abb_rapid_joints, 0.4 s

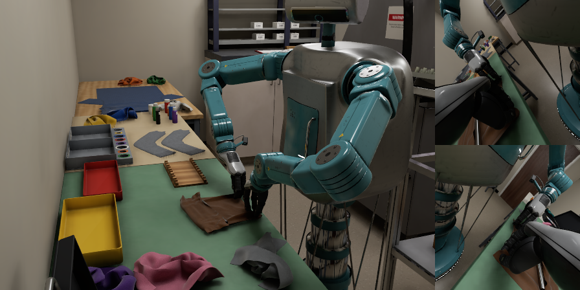R joints 85 47 -122 124 66 -24 -11, 294 -94 13, 0 4 -100, -3 100 4, 3, tips 16 41 121, 21 58 123, 4 61 124. L joints 68 44 -103 125 52 -37 2, 285 51 12, 1 -4 -100, -6 100 -4, 4, tips 16 -41 121, 21 -57 123, 4 -62 123. Torso joints 342. Base. Camera 712 1114 589, -27 -91 -31, -96 28 0
T_ROB_R: MoveAbsJ [85.1,46.8,-122.2,123.6,66.2,-23.6,-10.6], vmax, fine, tool0;
T_ROB_R: g_MoveTo 3.4;
T_ROB_R: Set_thumb [16.0,41.1,121.2];
T_ROB_R: Set_index [20.8,57.7,123.4];
T_ROB_R: Set_middle [3.9,61.3,123.7];
T_ROB_L: MoveAbsJ [67.5,43.9,-103.2,125.1,51.8,-37.4,2.4], vmax, fine, tool0;
T_ROB_L: g_MoveTo 3.7;
T_ROB_L: Set_thumb [15.7,-40.9,120.9];
T_ROB_L: Set_index [20.8,-57.5,123.1];
T_ROB_L: Set_middle [4.0,-61.7,123.0];
Set_torso [341.8];
Set_base [0.0,0.0,0.0];

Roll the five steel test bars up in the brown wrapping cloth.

T_ROB_R: MoveAbsJ [84.6,46.1,-121.9,123.0,65.9,-23.8,-10.1], vmax, fine, tool0;
T_ROB_R: g_MoveTo 0.0;
T_ROB_R: Set_thumb [16.0,44.5,120.2];
T_ROB_R: Set_index [20.7,54.0,122.4];
T_ROB_R: Set_middle [3.9,57.6,123.7];
T_ROB_L: MoveAbsJ [67.2,43.3,-103.1,124.5,51.7,-37.6,2.7], vmax, fine, tool0;
T_ROB_L: g_MoveTo 0.0;
T_ROB_L: Set_thumb [15.7,-44.0,121.0];
T_ROB_L: Set_index [20.8,-56.1,123.2];
T_ROB_L: Set_middle [4.0,-60.3,124.1];
Set_base [0.1,-0.1,0.0];
